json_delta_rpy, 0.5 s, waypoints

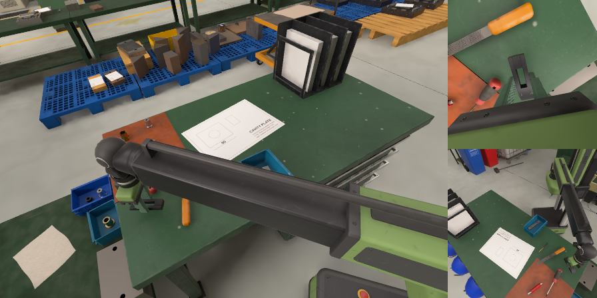R 125 903 63, 1 4 -100, -96 -27 -2, 32. Camera -117 510 678, 63 26 -73, 29 -95 -8

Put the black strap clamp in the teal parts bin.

{"arm": {"position": {"x": -0.3, "y": 0.2, "z": 46.8}, "rotation": {"roll": -0.2, "pitch": 0.0, "yaw": 0.0}, "grip": 0.00}}
